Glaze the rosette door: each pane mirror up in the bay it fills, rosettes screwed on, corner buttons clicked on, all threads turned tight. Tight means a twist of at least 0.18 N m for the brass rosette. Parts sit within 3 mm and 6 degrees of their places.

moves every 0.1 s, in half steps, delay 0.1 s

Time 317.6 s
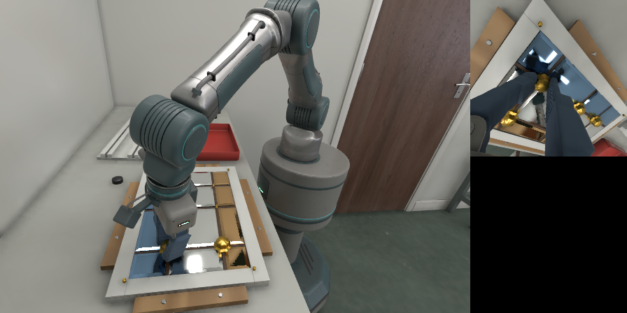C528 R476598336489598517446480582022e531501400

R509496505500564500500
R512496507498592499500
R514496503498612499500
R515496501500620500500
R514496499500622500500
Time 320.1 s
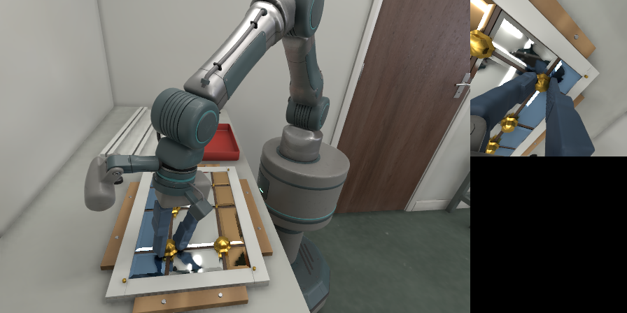C528 R474599332482598494407481469022e534493407

R500498513499594502500
R501498510500568500511
R501496507500536500500
hold
hold
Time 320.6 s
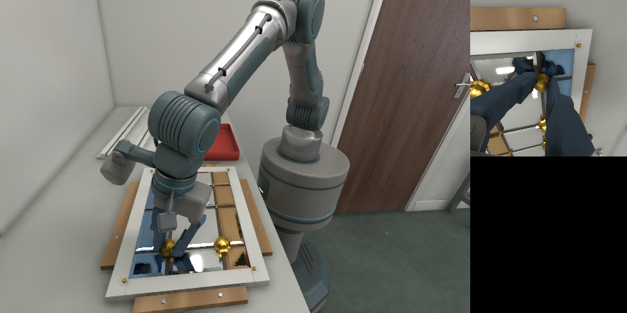C528 R474598334481598504404480518033e533495405

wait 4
R504496502
hold
hold
R500494500500476500500
R497494496500450500500
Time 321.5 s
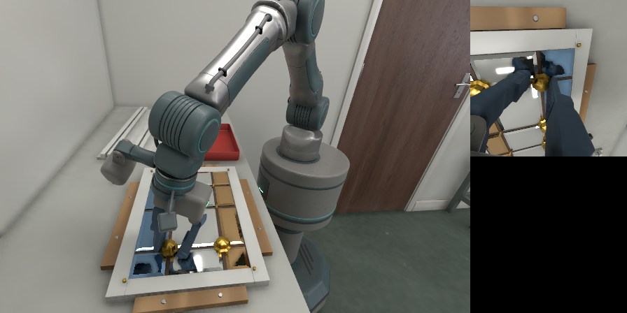C528 R474598333480598503403480513033e533495405

R499494490499416502500
R502496488499394502500
R508496486499380502500
R511496488500378500500
R513496489500378500500
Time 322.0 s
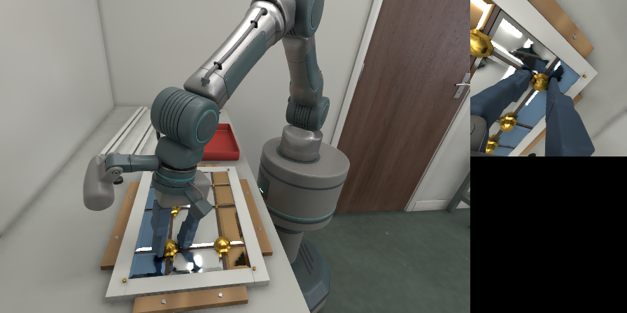C528 R475598330485598487428480433033e533492409

R515496492500378500500
R518496496498378499500
R518496501498378499500
R519496503500378500500
R519498506500376500500
